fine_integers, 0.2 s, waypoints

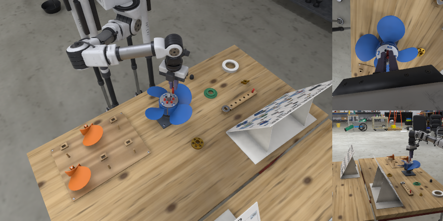R 644 -15 188, 1 1 -100, 86 51 1, 9. Base. Camera 1177 -411 952, -48 32 -82, 57 82 -1
64425,-1515,18771,15527,27308,222,884,0,0,0

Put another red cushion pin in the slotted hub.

64111,-2470,17556,15463,27384,140,0,-7,6,1
